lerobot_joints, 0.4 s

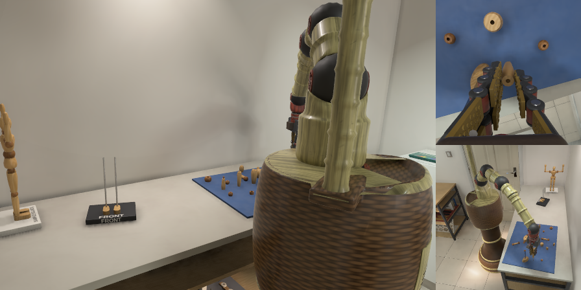R joints 65 50 36 41 0 52 -113, 352 -692 933, 0 -1 -100, 74 -67 1, 17. Torso joints 380. Base. Camera -144 776 1341, 52 -82 -24, -84 -54 3
{"j1.pos": 65.2, "j2.pos": 50.0, "j3.pos": 35.8, "j4.pos": 40.9, "j5.pos": 0.1, "j6.pos": 52.4, "j7.pos": -113.3, "grip.pos": 13, "t1.pos": 380.2, "forward.pos": 0.0, "left.pos": 0.0, "turn_left.pos": 0.0}

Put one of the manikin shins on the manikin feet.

{"j1.pos": 59.7, "j2.pos": 37.0, "j3.pos": 41.6, "j4.pos": 51.5, "j5.pos": 0.0, "j6.pos": 49.5, "j7.pos": -107.9, "grip.pos": 0, "t1.pos": 380.2, "forward.pos": -0.1, "left.pos": -0.2, "turn_left.pos": 0.0}
